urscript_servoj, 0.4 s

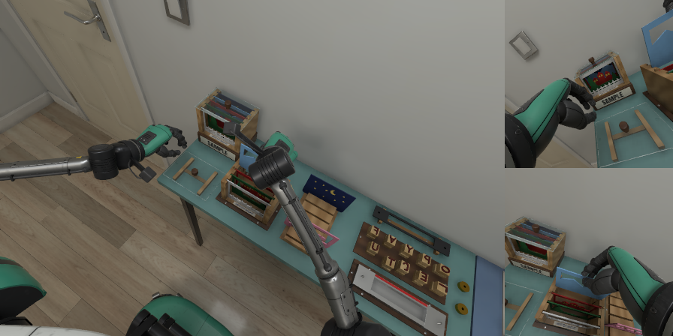R joints 77 18 -59 94 36 -81 72, 598 45 210, 14 32 -94, 99 -9 11, 0, tips 15 40 124, 23 52 126, 5 53 125, -10 43 56, -22 41 51. L joints 35 85 -41 128 18 -40 81, 532 287 128, 46 -13 -88, -89 -7 -45, 10, tips 15 -34 124, 24 -59 125, 6 -59 125, -10 -40 66, -21 -39 60. Torso joints 237. Base. Camera 243 -86 726, 50 22 -84, 52 -85 9
servoj([1.3517, 0.3228, -1.0319, 1.6460, 0.6333, -1.4205, 1.2549]) # right
rq_move(255) # right
set_thumb([0.015, 0.040, 0.124]) # right
set_index([0.023, 0.052, 0.126]) # right
set_middle([0.005, 0.053, 0.125]) # right
set_ring([-0.010, 0.043, 0.056]) # right
set_little([-0.022, 0.041, 0.051]) # right
servoj([0.6044, 1.4891, -0.7224, 2.2318, 0.3087, -0.6937, 1.4142]) # left
rq_move(229) # left
set_thumb([0.015, -0.034, 0.124]) # left
set_index([0.024, -0.059, 0.125]) # left
set_middle([0.006, -0.059, 0.125]) # left
set_ring([-0.010, -0.040, 0.066]) # left
set_little([-0.021, -0.039, 0.060]) # left
set_torso([0.237])
set_base([0.000, 0.000, 0.0000])

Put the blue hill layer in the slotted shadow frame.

servoj([1.3207, 0.3314, -1.0445, 1.6523, 0.6096, -1.3948, 1.2628]) # right
set_thumb([0.017, 0.057, 0.117]) # right
set_index([0.021, 0.042, 0.122]) # right
set_middle([0.005, 0.046, 0.121]) # right
set_little([-0.021, 0.041, 0.051]) # right
servoj([0.6047, 1.4878, -0.7225, 2.2312, 0.3093, -0.6943, 1.4128]) # left
set_thumb([0.015, -0.035, 0.124]) # left
set_index([0.024, -0.059, 0.126]) # left
set_middle([0.006, -0.060, 0.125]) # left
set_base([0.000, 0.000, 0.0002])
